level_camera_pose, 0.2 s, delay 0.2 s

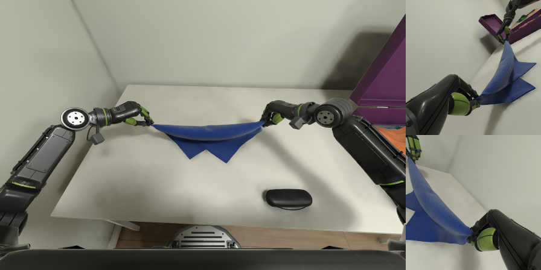R 240 444 407, -22 96 15, -46 -24 86, 0, tips 15 41 125, 21 52 126, 2 47 125, -13 47 122, -27 49 109. L -217 446 412, 40 87 28, -69 49 -54, 0, tips 17 -41 125, 22 -56 127, 4 -42 123, -12 -47 122, -28 -49 109. Base. Head 0 52. Camera 585, 0 79 62, 100 0 0
R560611352478596515454476586000t500500500i500500500m500500500r500500500l500500500 L446612353540587528431549446000t500500500i500500500m500500500r500500500l500500500 B500500500 E500500

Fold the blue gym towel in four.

R560620361479597514454478586000t505540477i497474487m503491495 L446620362539588528431548446000t504460477i497527487m501507496r500499500 E499500
